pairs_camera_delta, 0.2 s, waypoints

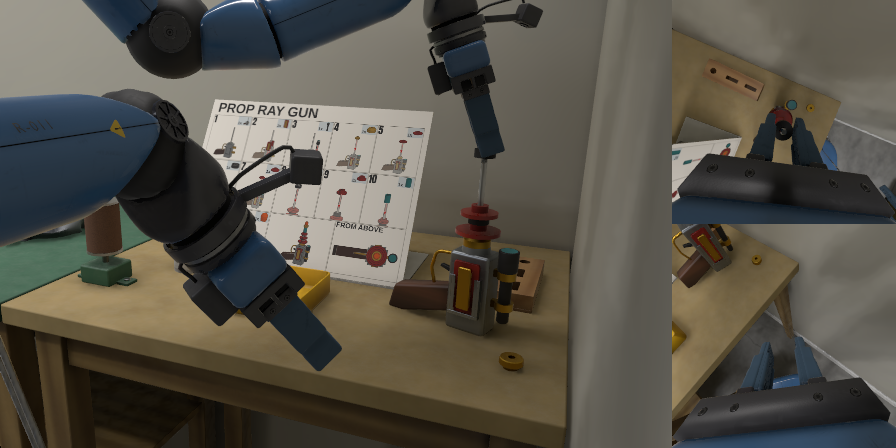R -22 100 528, 53 70 48, 44 26 -86, 31. L 192 -101 761, 33 92 20, -15 26 -95, 25. Base. Camera 356, 2 -96 -27

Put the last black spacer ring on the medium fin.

R: position x=+0 y=+0 z=+0 | L: position x=-1 y=+22 z=+6 rotation rx=+0.0 ry=+0.0 rz=-0.1 grip=-25 | base forward=+0 left=+0 turn_left=+0.0
